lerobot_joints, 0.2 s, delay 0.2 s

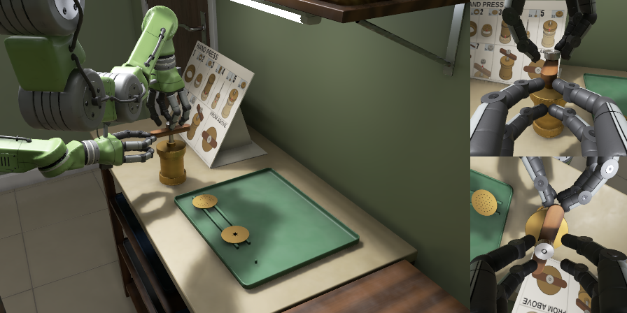R joints -29 9 49 52 125 142 62, 507 39 175, 0 0 -100, -3 100 0, 31, tips 19 -23 146, 18 24 146, -18 23 146, -18 -23 146. L joints -41 -26 -8 114 85 34 -6, 437 51 131, 96 -19 -19, -19 -98 0, 8, tips 18 12 145, 18 -13 145, -18 -8 144, -18 7 144. Torso joints 756. Base. Camera -255 -856 683, 66 58 -47, 65 -76 -3
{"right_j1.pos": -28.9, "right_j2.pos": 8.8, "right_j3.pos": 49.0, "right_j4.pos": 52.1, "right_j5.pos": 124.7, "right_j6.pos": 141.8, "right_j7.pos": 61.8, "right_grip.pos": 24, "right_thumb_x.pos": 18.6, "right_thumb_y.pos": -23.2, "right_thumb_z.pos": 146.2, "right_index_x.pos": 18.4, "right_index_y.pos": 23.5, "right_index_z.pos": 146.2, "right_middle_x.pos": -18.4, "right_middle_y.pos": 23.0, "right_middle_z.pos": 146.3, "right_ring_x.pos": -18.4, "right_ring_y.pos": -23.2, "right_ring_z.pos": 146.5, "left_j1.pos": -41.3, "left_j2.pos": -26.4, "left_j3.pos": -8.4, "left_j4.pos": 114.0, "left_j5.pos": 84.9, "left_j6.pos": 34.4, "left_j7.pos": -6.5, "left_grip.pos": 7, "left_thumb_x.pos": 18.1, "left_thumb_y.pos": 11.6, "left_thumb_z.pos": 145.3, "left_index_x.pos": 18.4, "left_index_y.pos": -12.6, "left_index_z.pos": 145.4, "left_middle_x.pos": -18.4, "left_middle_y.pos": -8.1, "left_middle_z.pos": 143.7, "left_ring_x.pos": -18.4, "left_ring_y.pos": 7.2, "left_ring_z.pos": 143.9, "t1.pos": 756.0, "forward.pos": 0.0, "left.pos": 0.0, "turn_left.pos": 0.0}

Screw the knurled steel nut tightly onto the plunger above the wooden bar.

{"right_j1.pos": -29.5, "right_j2.pos": 8.5, "right_j3.pos": 51.0, "right_j4.pos": 49.5, "right_j5.pos": 125.9, "right_j6.pos": 140.2, "right_j7.pos": 47.2, "right_grip.pos": 25, "right_thumb_x.pos": 18.5, "right_thumb_y.pos": -24.1, "right_thumb_z.pos": 146.6, "right_index_x.pos": 18.4, "right_index_y.pos": 23.8, "right_index_z.pos": 146.3, "right_middle_x.pos": -18.4, "right_middle_y.pos": 23.3, "right_middle_z.pos": 146.2, "right_ring_x.pos": -18.4, "right_ring_y.pos": -23.6, "right_ring_z.pos": 146.5, "left_j1.pos": -41.1, "left_j2.pos": -26.2, "left_j3.pos": -8.3, "left_j4.pos": 113.9, "left_j5.pos": 85.4, "left_j6.pos": 34.0, "left_j7.pos": -6.9, "left_grip.pos": 5, "left_thumb_x.pos": 18.1, "left_thumb_y.pos": 11.8, "left_thumb_z.pos": 145.6, "left_index_x.pos": 18.4, "left_index_y.pos": -11.1, "left_index_z.pos": 145.1, "left_middle_x.pos": -18.4, "left_middle_y.pos": -12.1, "left_middle_z.pos": 145.4, "left_ring_x.pos": -18.4, "left_ring_y.pos": 11.2, "left_ring_z.pos": 145.6, "t1.pos": 756.0, "forward.pos": 0.1, "left.pos": -0.1, "turn_left.pos": 0.0}
